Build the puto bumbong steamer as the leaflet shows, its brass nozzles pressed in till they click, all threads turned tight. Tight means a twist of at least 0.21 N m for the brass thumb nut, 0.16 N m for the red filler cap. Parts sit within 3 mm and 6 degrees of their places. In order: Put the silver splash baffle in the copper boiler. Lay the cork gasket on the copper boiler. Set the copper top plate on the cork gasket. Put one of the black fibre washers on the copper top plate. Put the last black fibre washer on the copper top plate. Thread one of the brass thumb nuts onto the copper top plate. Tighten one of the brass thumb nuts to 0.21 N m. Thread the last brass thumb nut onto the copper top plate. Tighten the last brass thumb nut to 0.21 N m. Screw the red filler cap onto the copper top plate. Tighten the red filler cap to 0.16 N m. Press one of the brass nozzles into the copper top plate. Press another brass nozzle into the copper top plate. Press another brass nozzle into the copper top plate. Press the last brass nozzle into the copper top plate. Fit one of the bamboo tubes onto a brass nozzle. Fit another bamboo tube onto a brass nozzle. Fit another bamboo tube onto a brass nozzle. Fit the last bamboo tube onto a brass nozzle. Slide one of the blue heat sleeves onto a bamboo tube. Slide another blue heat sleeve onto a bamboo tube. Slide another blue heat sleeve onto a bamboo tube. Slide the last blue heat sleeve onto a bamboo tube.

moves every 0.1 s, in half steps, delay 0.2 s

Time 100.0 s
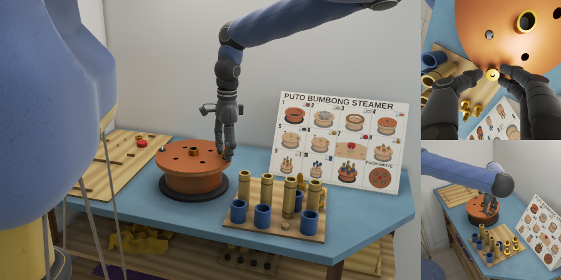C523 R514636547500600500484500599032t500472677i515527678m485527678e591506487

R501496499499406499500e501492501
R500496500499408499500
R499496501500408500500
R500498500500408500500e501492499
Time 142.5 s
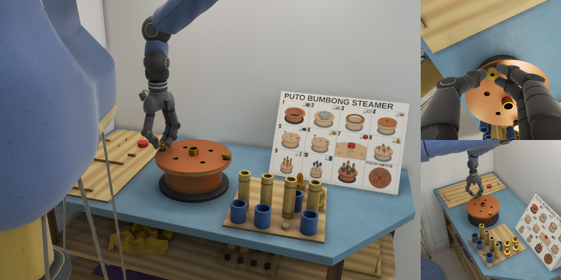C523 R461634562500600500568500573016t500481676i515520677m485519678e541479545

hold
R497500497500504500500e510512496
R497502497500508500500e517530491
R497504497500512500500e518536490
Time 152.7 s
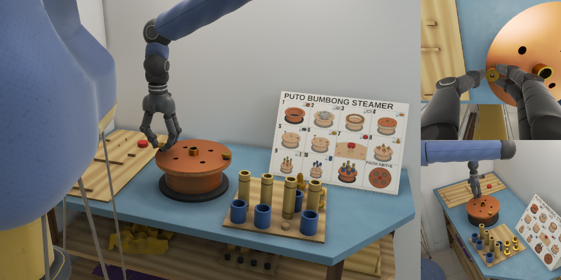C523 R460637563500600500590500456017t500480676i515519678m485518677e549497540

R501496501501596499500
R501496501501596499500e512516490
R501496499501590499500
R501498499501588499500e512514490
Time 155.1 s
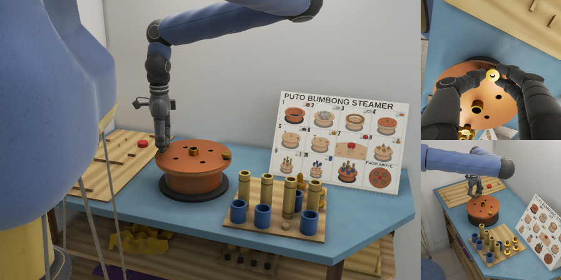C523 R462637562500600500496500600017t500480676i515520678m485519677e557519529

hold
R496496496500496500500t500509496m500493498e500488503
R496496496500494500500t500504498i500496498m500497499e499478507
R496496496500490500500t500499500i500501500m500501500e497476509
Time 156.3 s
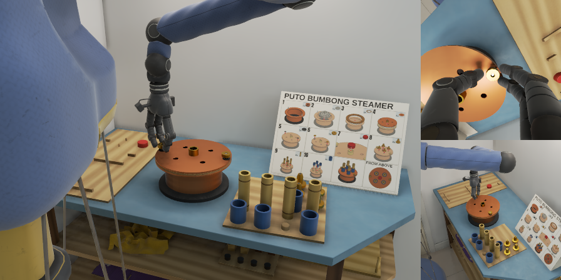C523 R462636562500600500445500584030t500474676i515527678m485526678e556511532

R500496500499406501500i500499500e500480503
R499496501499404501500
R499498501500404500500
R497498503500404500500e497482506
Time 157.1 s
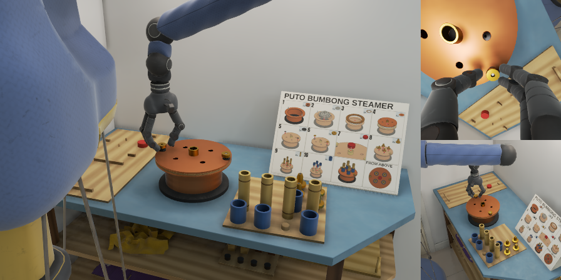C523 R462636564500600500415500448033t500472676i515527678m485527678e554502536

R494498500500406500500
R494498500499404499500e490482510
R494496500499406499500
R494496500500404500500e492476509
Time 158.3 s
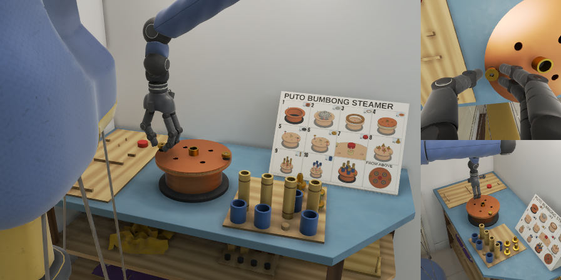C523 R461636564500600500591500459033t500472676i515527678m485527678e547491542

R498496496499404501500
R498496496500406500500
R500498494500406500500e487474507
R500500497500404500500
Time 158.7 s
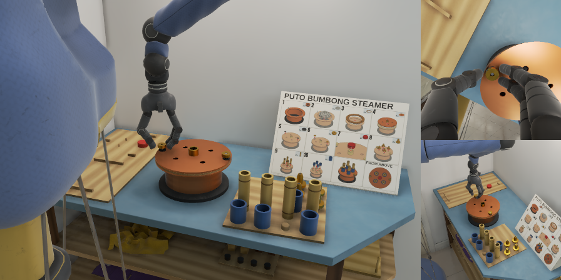C523 R460636563500600500595500531033t500472676i515527678m485527678e544485543

R500504497499404499500
R501506496499422499500
R499500499500460500500
R500498497
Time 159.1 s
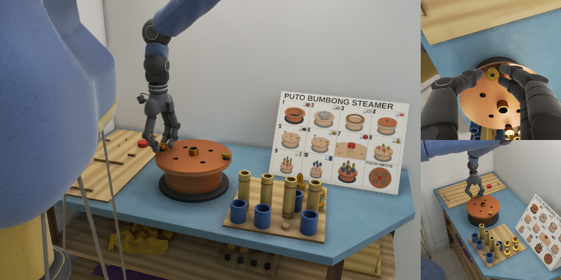C523 R461636562501600500552500586033t500472676i515527678m485527678e540480546

hold
hold
R497498497500502500500t500505500i500494500m500495500
R496498496e513522493
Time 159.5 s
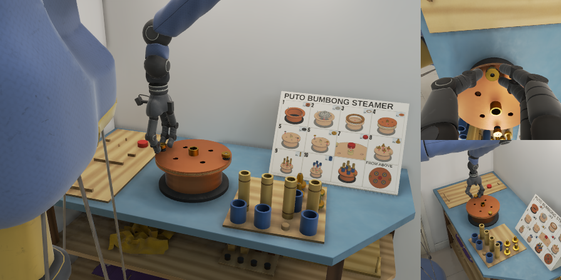C523 R461637562500600500542500591033t500472676i515527678m485527678e540479546

R497498497500504500500i500494500m500495500e518526490
Rt500504500i500499499m500495500e518522490
R497498497500504500500t500504500i500499499m500499500
R497500497500506500500t500504500m500501500
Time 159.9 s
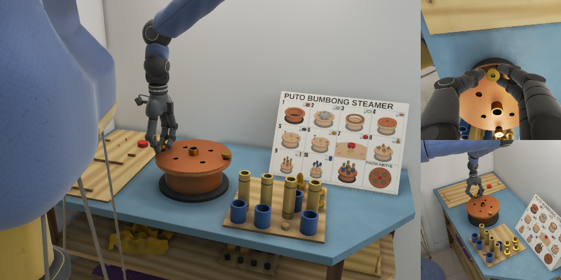C523 R461637562500600500544500590025t500476676i515523679m485523678e542482545

R496498499500508500500t500503499i500494499m500496499
R496498499500518500500t500507497i500489497m500491497
R497498500501550499500t500512495i500486496m500487496
R496498499501580499500i500488496
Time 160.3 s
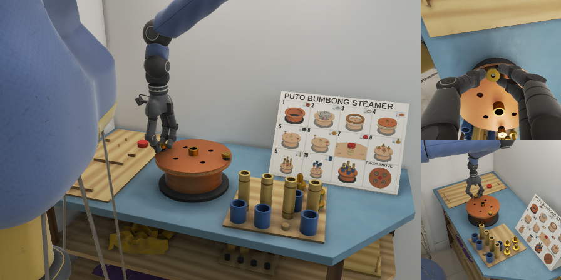C523 R461637562500600500548500588022t500479677i515523678m485523678e543484544

R496498499500594500500
R496498502500596500500t500512495
R496496502501594499500e515520493
R497496500501596499500
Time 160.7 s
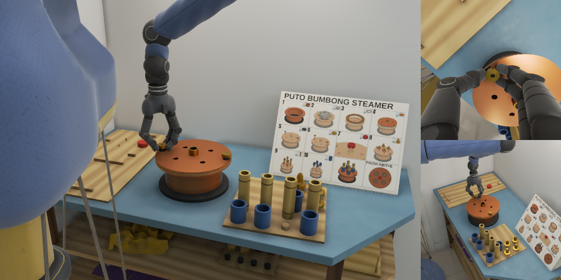C523 R460637563500600500590500544018t500479676i515521678m485520678e545489543

R499498501501596499500
R499498501503598500500e518524487
R499496501503596500500
R500496500500596500500
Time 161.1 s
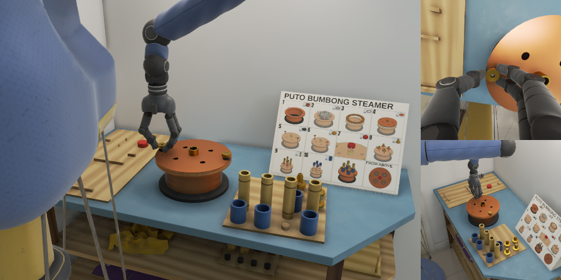C523 R460637563500600500596500472018t500479676i515520678m485520678e548494541

R501498501500596500500e514520488
R500498500501596499500
R501496499501596499500
R503496500500596500500
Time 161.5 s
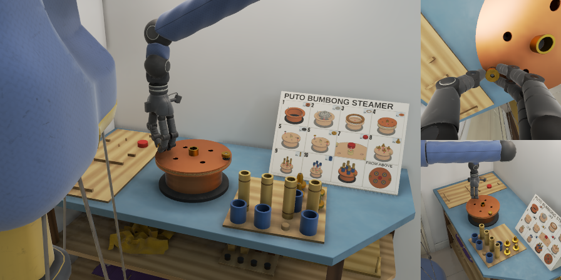C523 R461637564500600500552500415018t500479676i515520678m485520678e550499539

R501498499500596500500e512522487
R503496497501596499500
R503496497501592499500e504502496
R501498496500586500500
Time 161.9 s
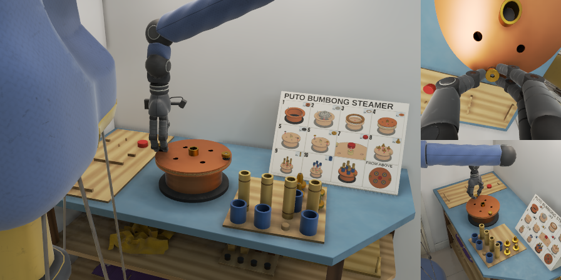C523 R461637564500600500481500402018t500479676i515520678m485520678e553504536

R501496496500586500500e508510491
R501496496501590499500
R500498494501594499500
R500496494500596500500e508520488
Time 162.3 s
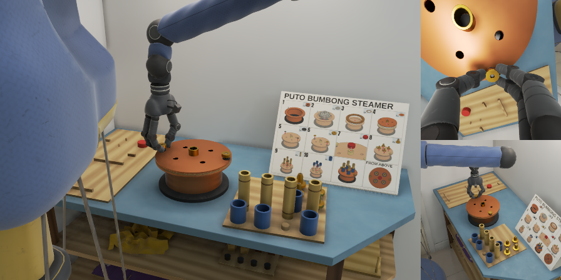C523 R462637564500600500424500435018t500480676i515519678m485520678e554506535

R500496494500596500500
R498498493500596500500e505516491
R498496493500594500500
R498496493499592499500
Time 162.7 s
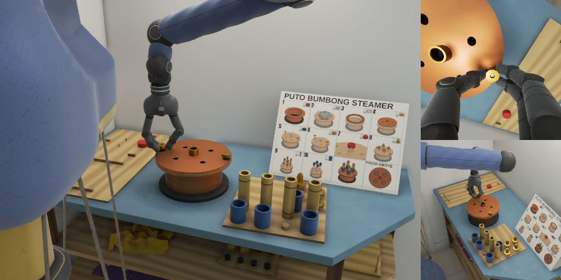C523 R462637563500600500400500503018t500480676i515519678m485520678e556510533

R497496494499590499500e503514494
R496496493501592499500
R496498493501592499500
R494496494500592500500e504516493
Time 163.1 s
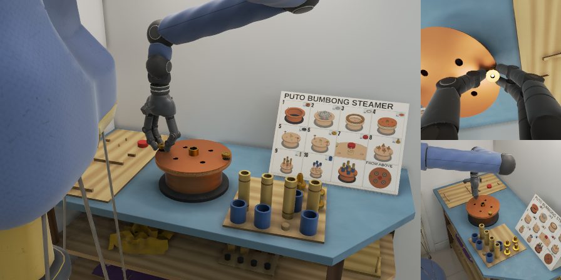C523 R462637563500600500426500567018t500480676i515519678m485521678e557513531

R494496494500592500500e503514494
R494496494500592500500e501518493
R496496496500584500500e501516493
R496496496500548500500i500491497m500488496
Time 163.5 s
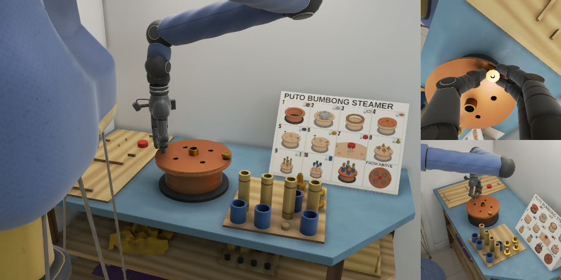C523 R461637562500600500478500598017t500480676i515520678m485521678e557517530

hold
hold
hold
Rt500510496m500489496e500488503
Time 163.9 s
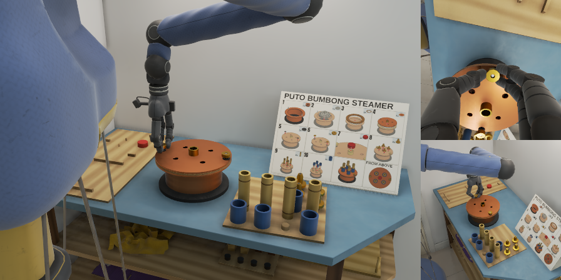C523 R461637562500600500518500598017t500480676i515520678m485521678e557519529

R498496496499494499500t500504498i500496499m500495498
R498496496499490499500t500499500i500501500m500501500e497478509
R498494496500480500500t500498500i500502500m500502500e497472509
R498492496500450500500t500497500i500503500m500503500
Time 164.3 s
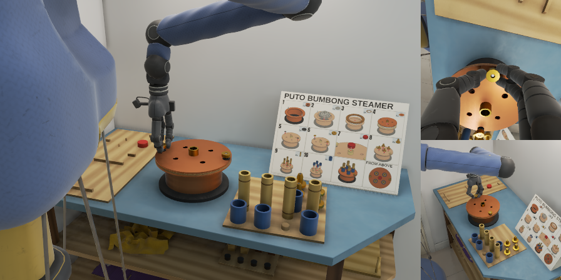C523 R461637562500600500516500599019t500480676i515521678m485521678e557518530

R500492497500420500500t500496500i500503500m500503500e502478504
R501494499500406500500t500495500i500503499m500504499e502476504
R500494500500404500500t500496501i500503499m500503500
R499494501499404499500t500497501i500502500
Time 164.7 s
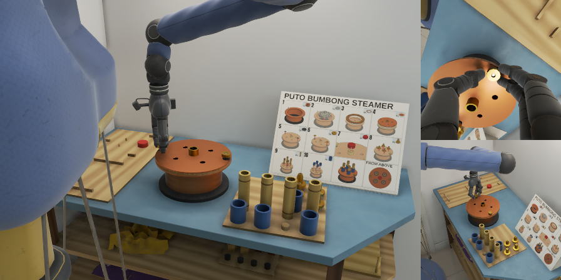C523 R462637562500600500481500598026t500477676i515525679m485525678e556512532

R499496501499406499500e496482507
R500496500499408501500t500499500
R500496500499406501500t500499500e501482501
R500498500500404500500
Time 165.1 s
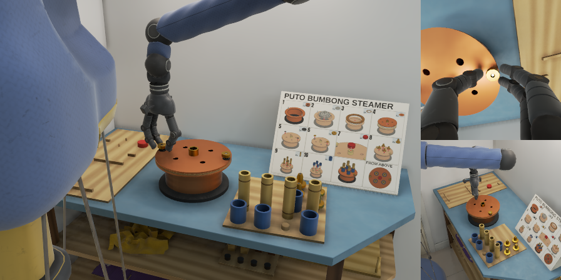C523 R462636562500600500420500560032t500473677i515528678m485527678e555508534

R499496501500408500500e493482507
R497496503500412500500
R496498502500414500500e500500500
R496498502500410500500
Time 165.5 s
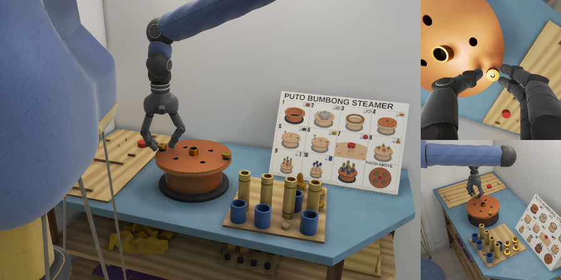C523 R462636563500600500401500484033t500472677i515528678m485527678e554504535

R497498500500406500500
R496496502500404500500e492478509
R494496500500404500500
R494496500500406500500
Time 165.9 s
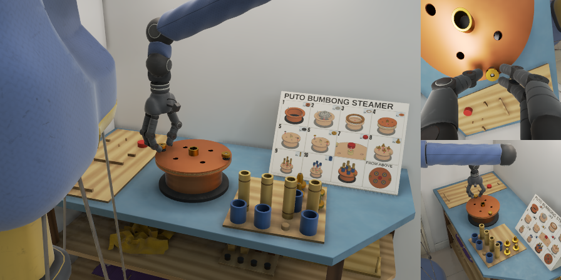C523 R462636564500600500435500424033t500472677i515528678m485527678e553502536

R496498499500404500500e493480507
R496496499500404500500
R494498497500402500500
R496498496500404500500e489478509
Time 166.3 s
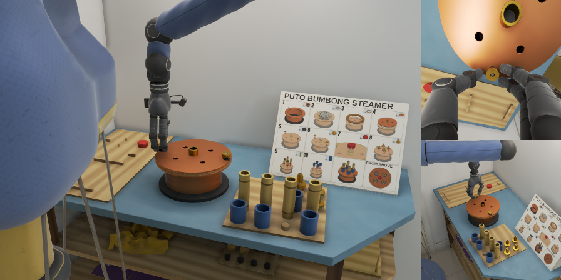C523 R461636564500600500493500400033t500472677i515528678m485527678e551497539

R496496496500406500500
R496496496500406500500
R496498496500404500500
R496496496500404500500e486476512
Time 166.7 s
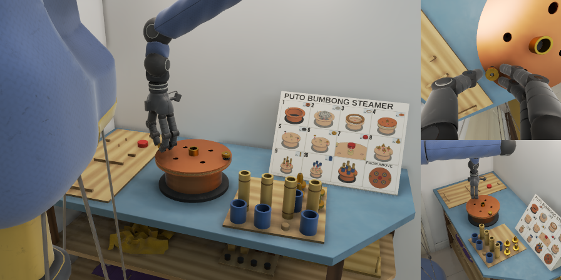C523 R461636564500600500562500421033t500472677i515528678m485527678e548492541

R497498494499404499500
R498496496500404500500
R498496496500404500500e487474507
R500498494500404500500
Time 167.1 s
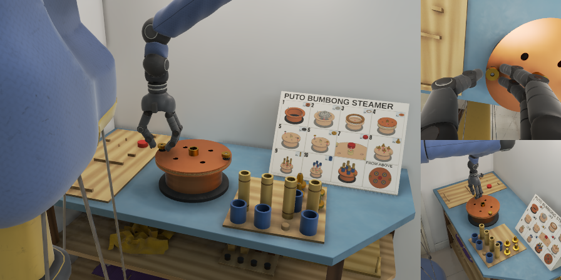C523 R460636563500600500599500483033t500472677i515528678m485527678e544487544

R498498496499404499500
R498500496497406500500
R501504496499404501500e485478507
R500504497500422500500
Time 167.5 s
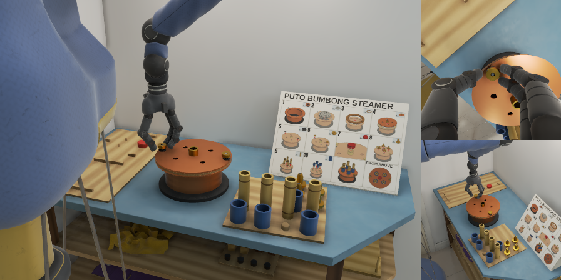C523 R460636562501600500579499562033t500472677i515528678m485527678e541481546

R500500497500462500500
R499498499500490500500
hold
hold
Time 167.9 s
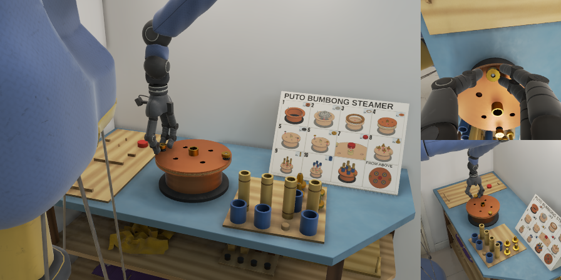C523 R461637562500600500544500590033t500472677i515528678m485527678e538477547

R499496499500502500500t500505500i500495500m500495500e511512494
Re522522488
R499496499500504500500t500505500i500495500m500495500e522524488
Rt500505500i500495500m500495500e518526490
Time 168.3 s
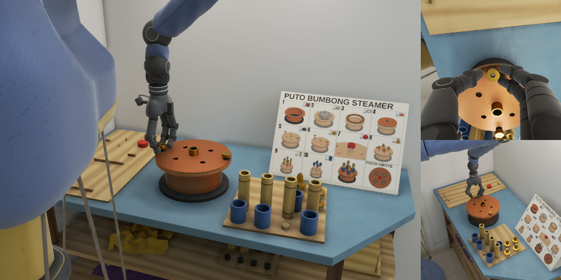C523 R461637562500600500544500590032t500473677i515527678m485527678e538478547

R499498499500504500500t500505500i500500499m500495500
R497498497500506500500t500505500i500501500m500495500
R497496497501508499500t500502499i500497499m500498499
R497498500501518499500t500506497i500493498m500496498
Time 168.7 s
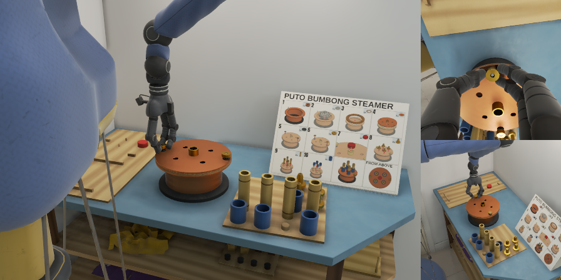C523 R461637562500600500547500588020t500479677i515523678m485520678e542482545

R497498500500548500500t500509496i500490497m500493497
R497498500500580500500
R497498500500594500500t500510496m500492497
R496496502501596499500t500512495i500491497m500492497
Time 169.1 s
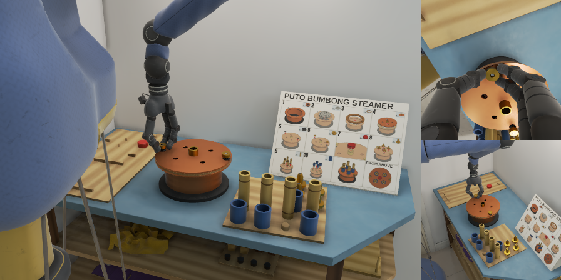C523 R461637562500600500569500572018t500479676i515521678m485519678e543484544

R496496502501598499500t500514495i500490497m500491497e511520494
R496496502501598499500
R499496501501596499500t500513495
R499496501503596500500e518524487
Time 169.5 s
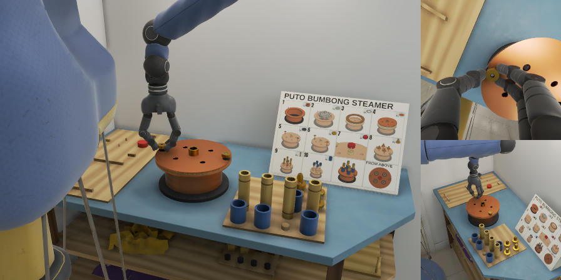C523 R460637563500600500600500507017t500480676i515521678m485519678e546490543

R500496503501596501500
R501496501500594500500
R501496501501596499500e514524488
R501496501501598499500
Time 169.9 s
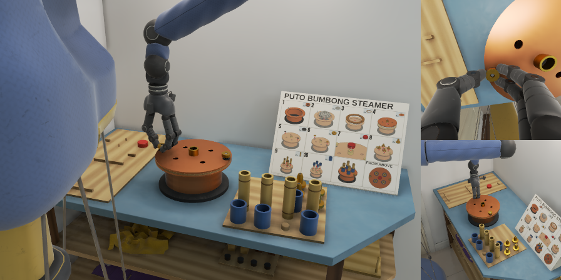C523 R460637564500600500579500438017t500480676i515520678m485519678e549495540

R501496499501596499500e514520488
R501496499501596499500
R501496499500596500500
R503496497500596500500e515516487
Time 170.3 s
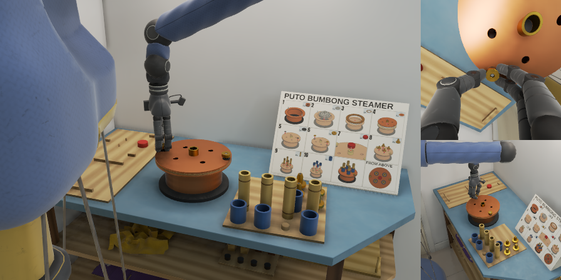C523 R461637564500600500517500401017t500480676i515520678m485519678e551500538

R503496497501592499500
R501496496501586499500e507510493
R501496496501586499500e508502494
R501496496500592500500
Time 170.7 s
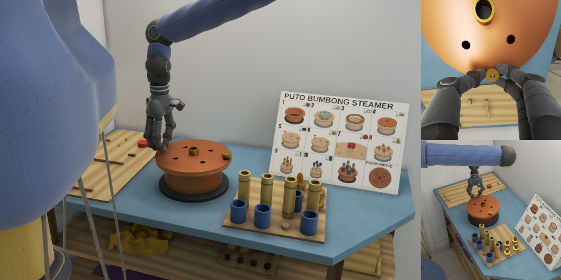C523 R462637564500600500448500415017t500480676i515520678m485519678e553504536

R500496494500596500500e511518488
R501496493501596499500
R500496494501594499500e510516490
R498496493500596500500
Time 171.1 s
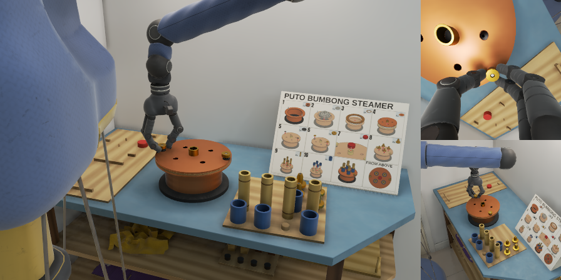C523 R462637564500600500405500469017t500480676i515521678m485519678e555507534

R498496493500596500500e507518490
R498496493500596500500
R496496493500594500500
R496496493501592499500e503514494
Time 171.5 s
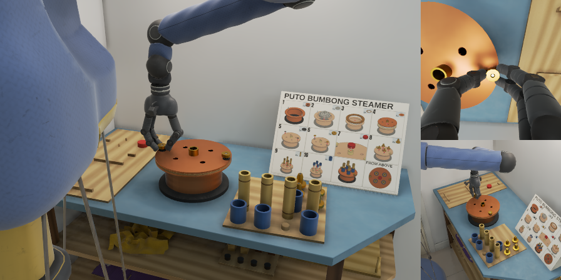C523 R462637563500600500409500541017t500481676i515521678m485519678e556511532

R494496494500592497500e499512499
R494496494499592499500e501516496
R493496496500592500500e504518493
R494496497500590500500e504514493
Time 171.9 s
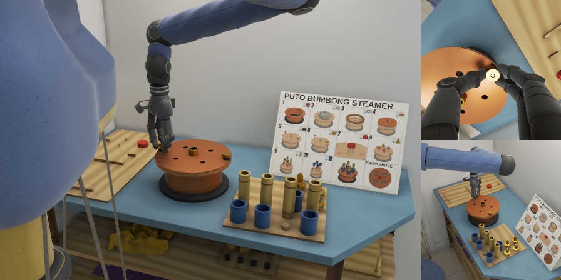C523 R462637562500600500457500590017t500481676i515521678m485519678e556514531

R494496497500580500500
R494496497500546500500
hold
hold
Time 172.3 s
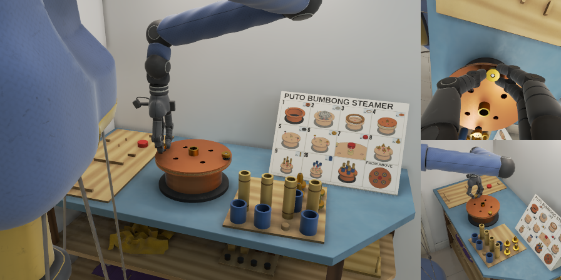C523 R461637562500600500518500598017t500481676i515521678m485519678e557518530

hold
R497496497500498500500t500510496i500492498m500491497
R497494497500494500500t500504498i500497499m500496499
R497494497500490500500t500499500i500501500m500501500e500488503
R497494497500484500500t500498500i500502500m500502500e496472510
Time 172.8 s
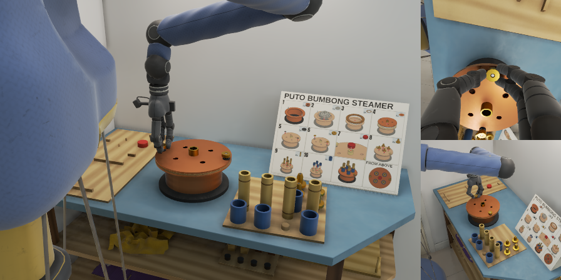C523 R461637562500600500520500598017t500481676i515521678m485519678e557518530

R497492497500460500500t500497500i500502500m500503500e496460513
R499492499500438500500t500496500i500503500m500504500e497470509
R499494499500428500500t500494500i500505500m500505500e500484503
R501496499500420500500t500495500i500503500m500505499
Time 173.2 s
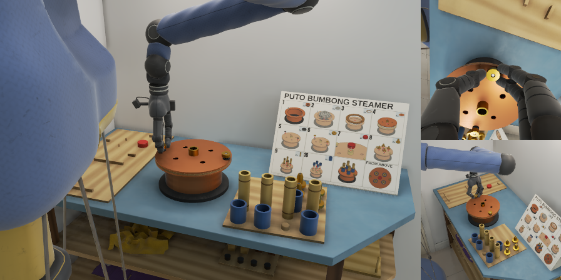C523 R461637562500600500503500600022t500478676i515524678m485522678e556513532

R501494499500410500500e500480503
R501496499499406499500m500501500
R500496500499406499500
R500496500500406500500e500482503
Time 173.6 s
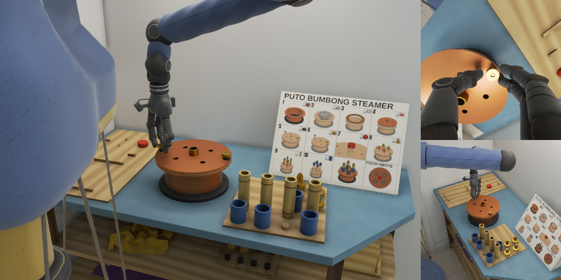C523 R462636562500600500445500583032t500472676i515527678m485527678e555508533

R501496501500404500500
R500496503500406500500
R499498501499408499500
R497498500500410500500
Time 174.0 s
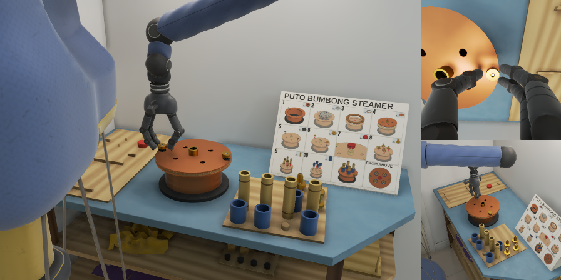C523 R462636563500600500403500526033t500472676i515527678m485527678e554504535

R496496502500412500500
R497496500500410500500
R497496500500406500500
R497498500499406499500
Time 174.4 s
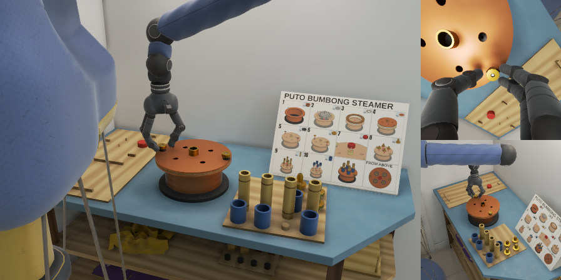C523 R462636563500600500409500458033t500472676i515527678m485527678e553502536

R496498502499406499500e490480510
R494498500500404500500
R494496500500406500500e492476509
R494498497500406500500
